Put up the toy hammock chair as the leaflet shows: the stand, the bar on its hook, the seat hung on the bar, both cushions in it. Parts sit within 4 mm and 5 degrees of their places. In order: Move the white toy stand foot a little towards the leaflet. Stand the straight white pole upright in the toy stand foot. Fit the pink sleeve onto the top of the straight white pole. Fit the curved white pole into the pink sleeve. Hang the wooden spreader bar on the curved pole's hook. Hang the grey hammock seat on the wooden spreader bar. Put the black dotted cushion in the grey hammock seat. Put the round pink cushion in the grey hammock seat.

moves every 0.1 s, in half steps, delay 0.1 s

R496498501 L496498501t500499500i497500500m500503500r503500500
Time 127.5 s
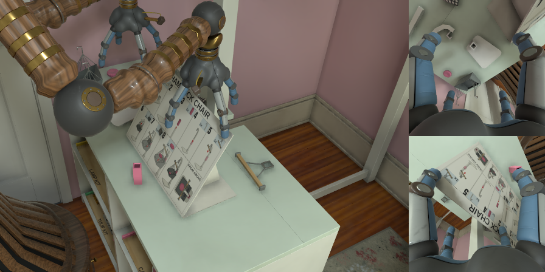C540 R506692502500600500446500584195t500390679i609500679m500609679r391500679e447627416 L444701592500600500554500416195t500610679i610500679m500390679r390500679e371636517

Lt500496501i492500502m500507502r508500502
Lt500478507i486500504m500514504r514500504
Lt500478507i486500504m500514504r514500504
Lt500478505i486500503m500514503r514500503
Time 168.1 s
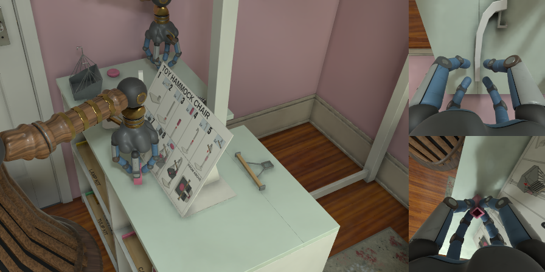C540 R458744494500600500599500512022t500480679i521500679m500521679r479500679e388661418 L465743650500600499473499404048t500534678i534500679m500466678r466500679e373635616

R498490498m500486493
R497478496r512500494
R497466496500502500500
R498458498
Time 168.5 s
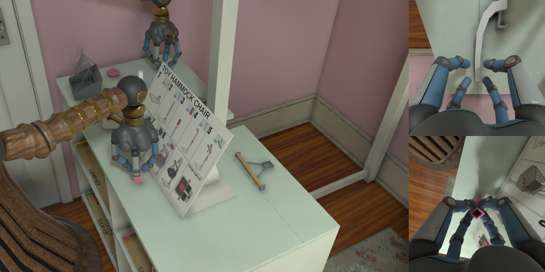C540 R458742494500600500599500512020t500481678i520500678m500520678r480500678e387661418 L465743650500600499473499404048t500534678i534500679m500466678r466500679e373635616

R498462498
R498474498e507498495
R498486498e507498495
Re507498495
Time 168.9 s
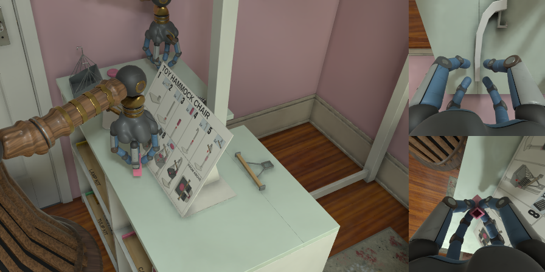C540 R458734494500600500599500511020t500481678i520500678m500520678r480500678e387661418 L465743650500600499473499404048t500534678i534500679m500466678r466500679e373635616

hold
hold
R497488505
R499476515
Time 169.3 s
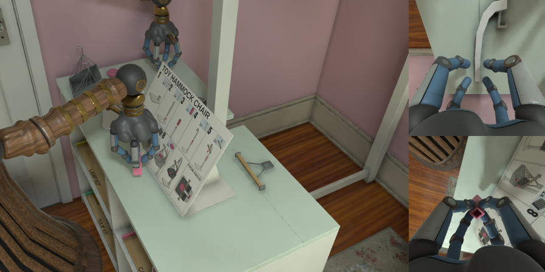C540 R458733495500600500599500511020t500481678i520500678m500520678r480500678e388661418 L465743650500600499473499404048t500534678i534500679m500466678r466500679e373635616

R500458529
R503440544502498500500e565482499
R499426559e579476509
R497420568e582470523
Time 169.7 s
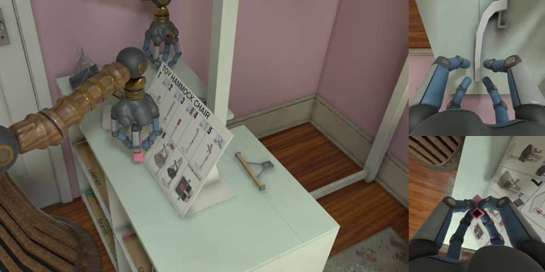C540 R458721505500600500599500512020t500481678i520500678m500520678r480500678e400657418 L465743650500600500473499404048t500534678i534500679m500466678r466500679e373635616

R494420575500498500500e580468535
R493424579e578464546
R490430584e572462553
R488436586e565460561
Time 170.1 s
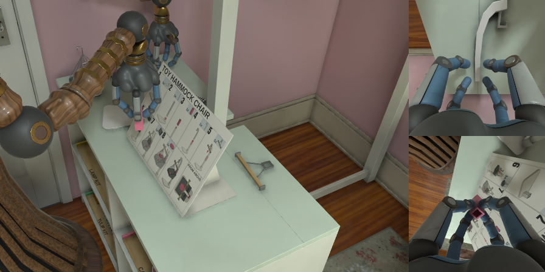C540 R457706520500600499599500513020t500481678i520500678m500520678r480500678e413652425 L465743650500600499473499404048t500534678i534500679m500466678r466500679e373635616

R489446588502498502500e556460566
R489454590e549456574
R490462594e544452579
R493470597e537450584
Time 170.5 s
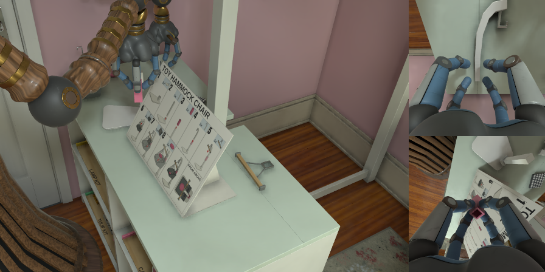C540 R455695540499600499599501513020t500481678i520500678m500520678r480500678e425643440 L465743650500600500473499404048t500534678i534500679m500466678r466500679e373635616

R499480600e530448588
R505488597e524446589
R511494587
R515500575
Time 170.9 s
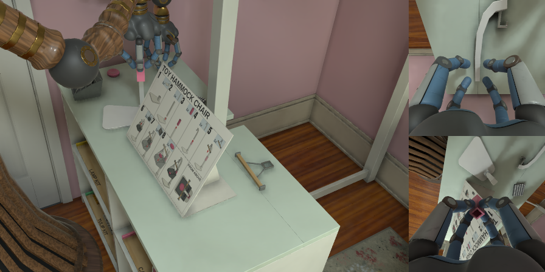C540 R456691565499600499599501513020t500481678i520500678m500520678r480500678e433629464 L465743651500600499473499404048t500534678i534500679m500466678r466500679e373635616

R514502552504498499500
R510502529
R506502509 L497496496
hold
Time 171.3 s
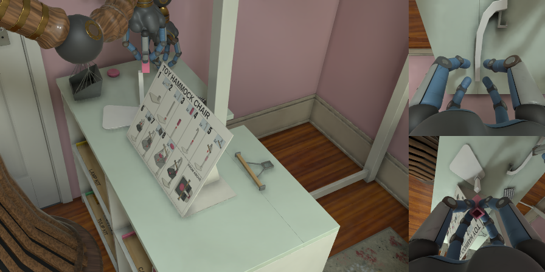C540 R458692574499600500599501514020t500481678i520500678m500520678r480500678e433623472 L465743650500600499473499404048t500534678i534500679m500466678r466500679e373635616

hold
hold
R492500502
R483502507
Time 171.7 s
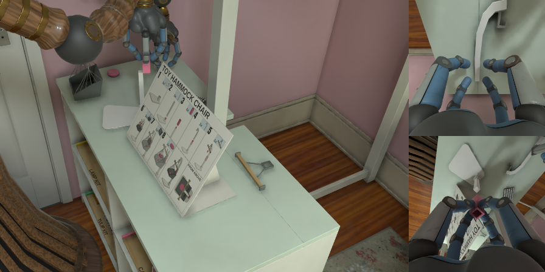C540 R458692574499600500599501514020t500481678i520500678m500520678r480500678e433624472 L465743650500600499473499404048t500534678i534500679m500466678r466500679e373635616

R478502511
R476502511
R478504511
R483506507
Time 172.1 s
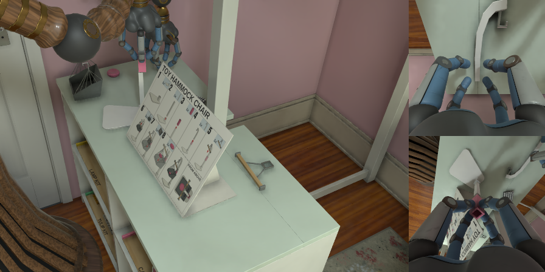C540 R454693577499600500599501514020t500481678i520500678m500520678r480500678e431624474 L465743650500600499473499404048t500534678i534500679m500466678r466500679e373635616

R490508502500502500500
R496512499
R498510498
R497506496
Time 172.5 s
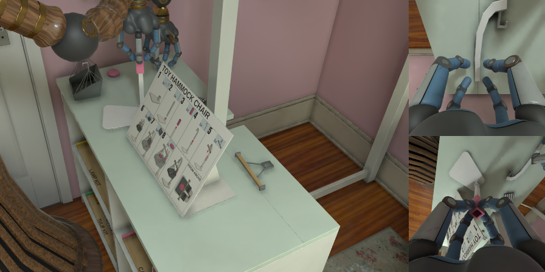C540 R452696578499600500599501513020t500481678i520500678m500520678r480500678e430624475 L465743650500600499473499404048t500534678i534500679m500466678r466500679e373635616

R497504496
hold
hold
hold
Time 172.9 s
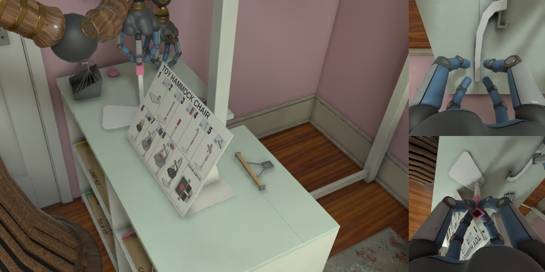C540 R452696578499600500599501513020t500481678i520500678m500520678r480500678e430624475 L465743650500600499473499404048t500534678i534500679m500466678r466500679e373635616

R500502498
R500508498
R498514498
R497518496
R497520496
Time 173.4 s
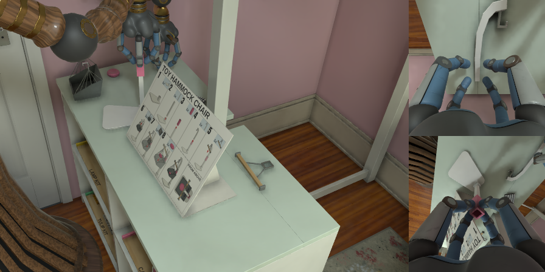C540 R452699578499600500599501513020t500481678i520500678m500520678r480500678e429625475 L465743650500600499473499404048t500534678i534500679m500466678r466500679e373635616

R497520496
R498516498
R498510498
R498504498
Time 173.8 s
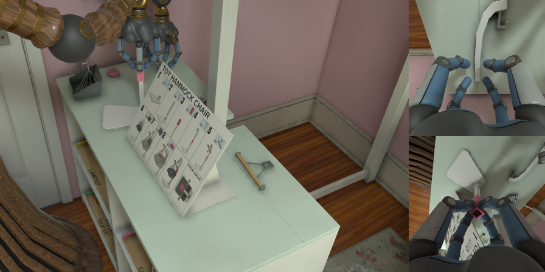C540 R452703578499600500599501513020t500481678i520500678m500520678r480500678e428625476 L465743650500600499473499404048t500534678i534500679m500466678r466500679e373635616

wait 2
Rt500505498i493500497m500493497r506500498
Rt500500499i499500500m500499500r501500500
Rt500499500i501500500m500501500r499500500
Rt500498500i502500500m500502500r499500500
Rt500498500i502500500r498500500
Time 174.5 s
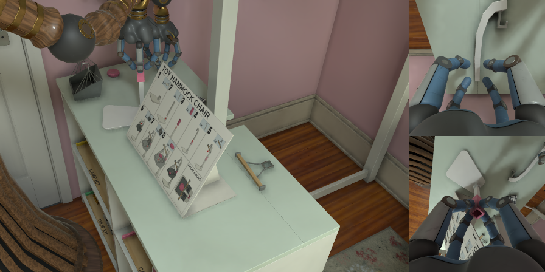C540 R452704578499600500599501513023t500479678i522500679m500522679r479500678e428625476 L465743650500600499473499404048t500534678i534500679m500466678r466500679e373635616

Rt500497500i503500500m500503500r497500500
Rt500491500i508500500m500508500r491500500
Ri508500500
hold
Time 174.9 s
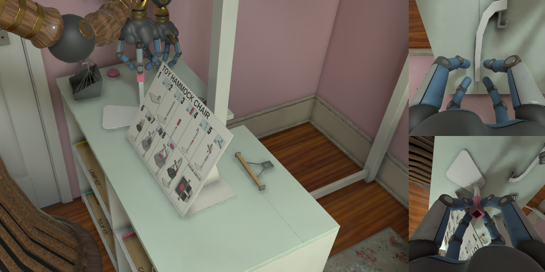C540 R452704578499600500599501513034t500473678i526500678m500527678r474500678e428625476 L465743650500600499473499404048t500534678i534500679m500466678r466500679e373635616

hold
R497492496t500499500
R497478496i501500500m500501500r499500500e509486504
R498460498e515484503
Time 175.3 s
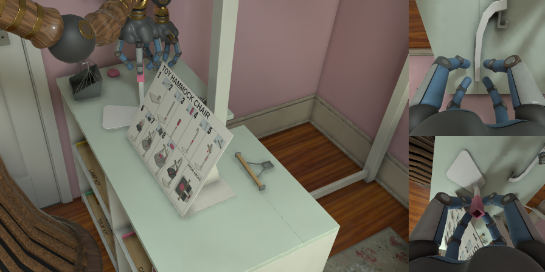C540 R452703578499600500599501513041t500469678i531500679m500530679r470500679e428625476 L465743650500600499473499404048t500534678i534500679m500466678r466500679e373635616

R500442498e515484505
R499442496e513484506
R497454496
R495472497
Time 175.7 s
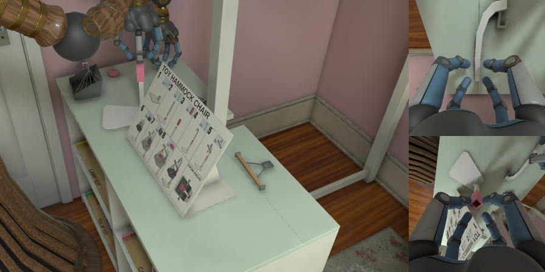C540 R452691578499600501599501513042t500469678i531500679m500531679r469500679e431623474 L465742650500600499473499404048t500534678i534500679m500466678r466500679e373635616

hold
hold
hold
hold
R497496496
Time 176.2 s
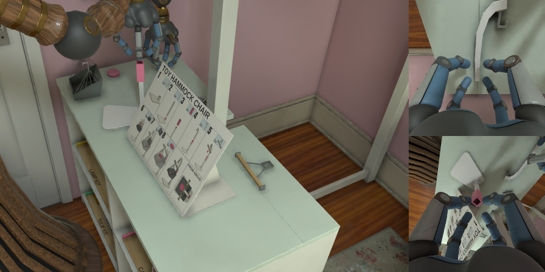C540 R452690578499600500599501513042t500469678i531500679m500531679r469500679e432623475 L465743650500600499473499404048t500534678i534500679m500466678r466500679e373635616

R497490496e500484508 L498498498e511488502
R500480498e500474508 Le516480501
R500472498e500466508 L498498498e520474496
R497468496e500464508 Le523472493
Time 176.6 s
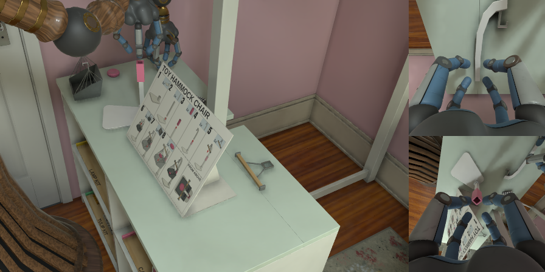C540 R453687578499600500599501513042t500469678i531500679m500531679r469500679e432620475 L465743650500600499473499404048t500534678i534500679m500466678r466500679e374633616

R497464496e500460508 Le525468493
R497464496e500458508 Le527466491
R498464498e500458508 Le527468491
R498468498e500464508 Le525472493
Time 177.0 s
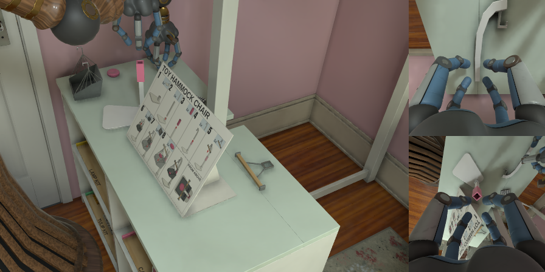C540 R452678578499600500599501513042t500469678i531500679m500531679r469500679e432611475 L465743651500600499473499404048t500534678i534500679m500466678r466500679e379625614

R498474498e500470508 L497496496e521476494
R497482496e500478508 Le516484497
Re500486508
hold
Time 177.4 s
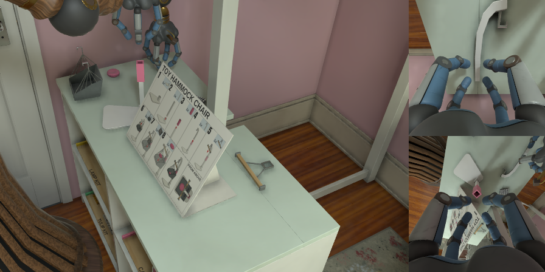C540 R452675578499600500599501513042t500469678i531500679m500531679r469500679e432607475 L465743650500600499473499404048t500534678i534500679m500466678r466500679e381622613

hold
hold
L496506499
L496518499502500500500
L497528496
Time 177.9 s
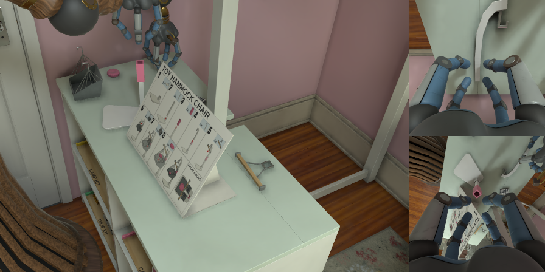C540 R452675578499600500599501513042t500469678i531500679m500531679r469500679e432607475 L465743651500600499473499404048t500534678i534500679m500466678r466500679e381622613

L497532496
L498532498
L496528499
L496520499
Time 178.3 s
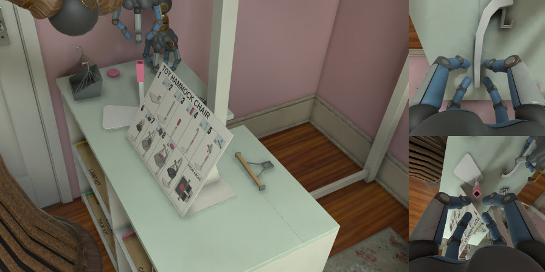C540 R453675578499600500599501513042t500469678i531500679m500531679r469500679e432607475 L465752651500600500473500404048t500534678i534500679m500466678r466500679e388623610

L498512498
hold
hold
hold
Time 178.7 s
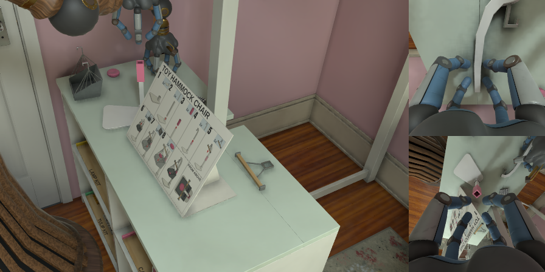C540 R452675578499600500599501513042t500469678i531500679m500531679r469500679e432607475 L465755651500600500473500404048t500534678i534500679m500466678r466500679e390623610

Lt500498500i497500500m500502500r503500500
Lt500492500i492500500m500507500r508500500
Lt500489500i488500500m500511500r512500500
Lt500489500i489500500m500511500r512500500
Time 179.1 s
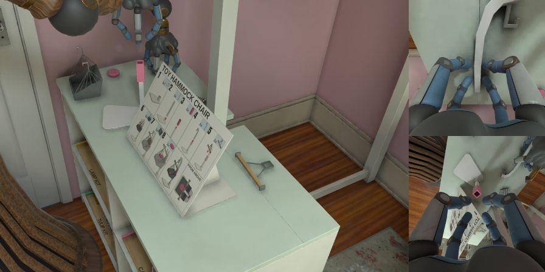C540 R452675578499600500599501513042t500469678i531500679m500531679r469500679e432607475 L465755651500600500473500404036t500527679i527500679m500472679r472500679e390623610

Lt500498499i496500498m500503498r504500498
Lt500496498i492500496m500507497r508500496
Lt500492496i487501493m500512494r512499494
Lt500491496i486501493m500513494r513499494
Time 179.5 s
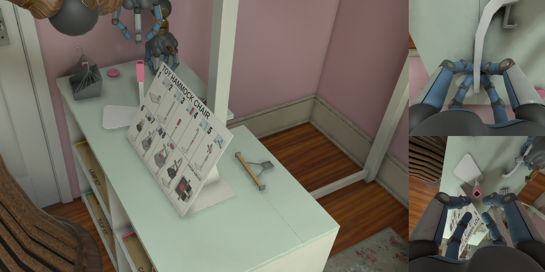C540 R452675578499600500599501513042t500469678i531500679m500531679r469500679e432607475 L465755651500600500473500404025t500522678i521498677m501478677r479501677e390623610

Lm498510495r510498495
L497488496i490504495
L495476497r509497495
L496462499i490505495m496508496
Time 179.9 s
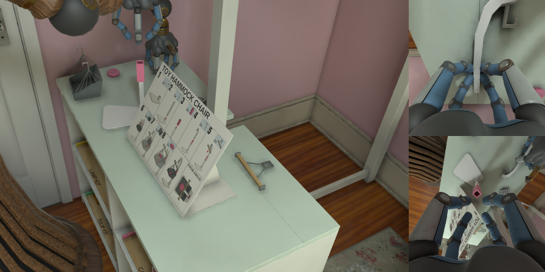C540 R453675578499600500599501513042t500469678i531500679m500531679r469500679e432607475 L465753651500600500473500404022t500521677i520498677m502480676r481502677e388623610

L497456496
L497460496
L498472498t500493496i490506495m495508496r509496495
L498484498
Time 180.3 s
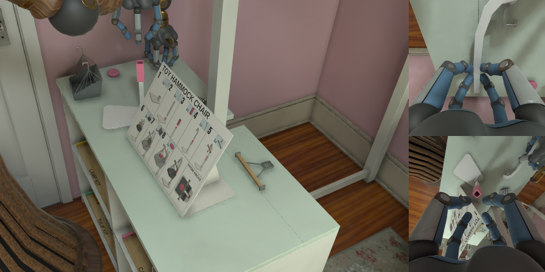C540 R452675578499600500599501513042t500469678i531500679m500531679r469500679e432607475 L465746651500600501473501404022t500521677i520498677m502480676r481502677e382622612

Li490507495r509495495
hold
hold
R494496481 L506490487493502497500t500492496i490508495m494508496
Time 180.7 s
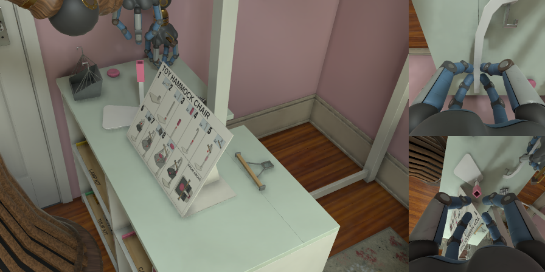C540 R453675578499600500599501513042t500469678i531500679m500531679r469500679e432607475 L465745651500600500473500404022t500521677i520498677m502480676r481502677e381622613

R492494461 L515480473487504494500
R490492429 L527466450478508490500
R487488403 L535454432469512486500
R487486384e492552408 L541444420464514485500i490509495r509494496
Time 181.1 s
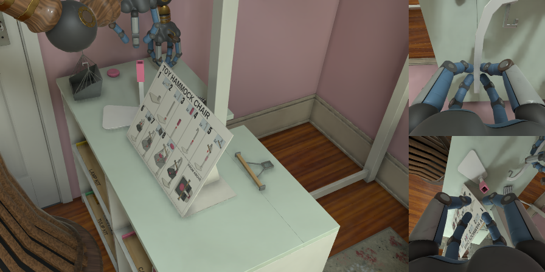C540 R451673564499600501599500513042t500469678i531500679m500531679r469500679e431616461 L471739640506599484467487406022t500521677i520498677m502480676r481502677e380622613

R485486374e485550405 L543436416460514483500
R485488372e475550407 L541432417458514482500
R484488377 L535430420457514480500m493507496
R485490393 L525436430462514481500
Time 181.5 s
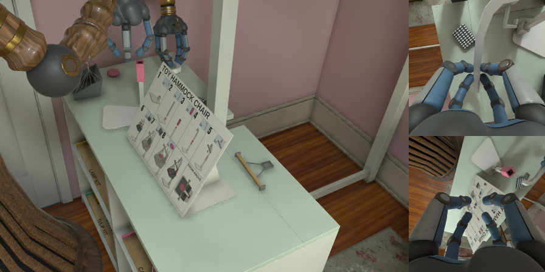C540 R449670540500600502599500513042t500469678i531500679m500531679r469500679e427626443 L479726624514590459457469416022t500521677i520499677m502480676r480502677e381622613

R488492411 L517442442466512484500
R492494418e483514446 L514446446469510486500
R498496417e502502436 L510446449469510486500m492507497r509493495
R503498414e508496429 L504442450469510486500
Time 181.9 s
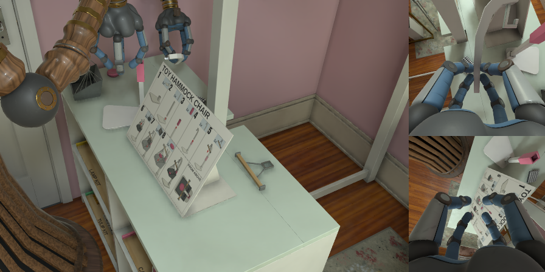C540 R447668519500600502599500513042t500469678i531500679m500531679r469500679e418634424 L484712609520573435444454431022t500521677i520498677m501480676r480502677e382623611

R505500411e506494427 L502440451466510484500
R510502408e500496427 L492438451464510485500
R514506406e490498429 L484436452462510483500
R517506403e482498430 L475434456462510483500
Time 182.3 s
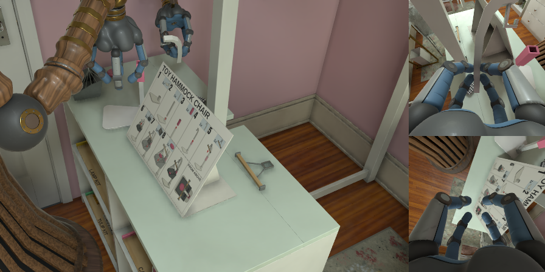C540 R449669500500600501599500513042t500469678i531500679m500531679r469500679e415635407 L484698598522551417433446448022t500521677i520498677m501479677r480501677e382625609

R519506400e499482414 L463438458460510485500
R519506398e528456393 L451442461459510488500t501491495m491508496r509492495e491506494
R520508396e543434377 L433452460458510494500e476502503
R520508394e545418375 L413460460457510498500e462504501
